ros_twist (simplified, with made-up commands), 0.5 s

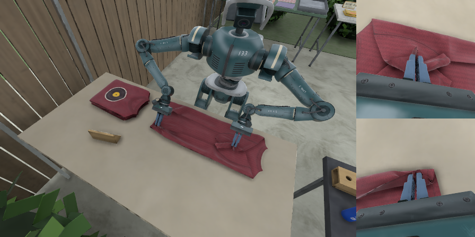R 467 -257 850, 62 0 -78, -1 -100 -1, 6. L 393 201 858, 72 0 -69, 0 -100 -1, 4. Base. Camera 978 138 1661, -57 -29 -77, -47 88 2

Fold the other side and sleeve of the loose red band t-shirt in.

right_twist: {linear: {x: -0.007, y: -0.001, z: -0.005}, angular: {x: 0.01, y: -0.04, z: 0.00}}
right_gripper: {position: 0.007}
left_twist: {linear: {x: -0.011, y: -0.001, z: -0.026}, angular: {x: 0.00, y: -0.03, z: 0.00}}
left_gripper: {position: 0.006}
cmd_vel: {linear: {x: 0.000, y: 0.000}, angular: {z: 0.000}}
